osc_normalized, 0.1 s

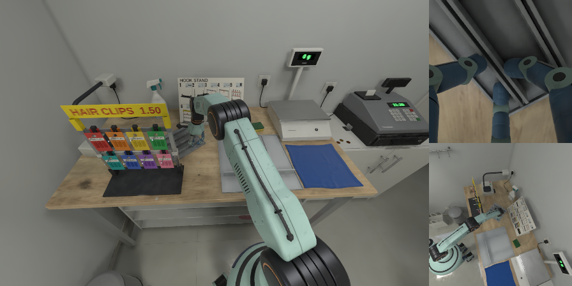R 661 -76 25, 6 15 -99, 57 -81 -9, 22, tips 0 -23 147, 11 6 146, -17 11 148. Base. Camera 39 167 678, 60 -37 -71, -52 -85 0

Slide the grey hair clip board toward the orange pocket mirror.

[-0.001, 0.059, 0.006, 0.001, 0.001, -0.062, 0.90, 0.000, 0.006, -0.001, 0.000, 0.000, 0.000, 0.000, 0.000, 0.000, 0.000, 0.000, 0.000]
